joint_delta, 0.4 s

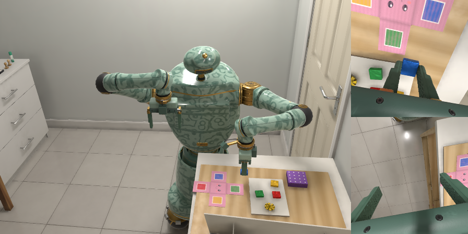R joints 147 37 -93 108 -97 123 -150, 453 -143 236, 0 0 -100, 0 100 0, 110. L joints 115 41 -84 103 -126 122 -74, 547 185 80, 0 1 -100, -100 8 0, 29. Torso joints 142. Base. Camera 1632 53 1005, -85 -11 -52, -9 99 -5

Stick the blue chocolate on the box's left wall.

R501499500499500500500500 L487375535499486526621492 B500500500
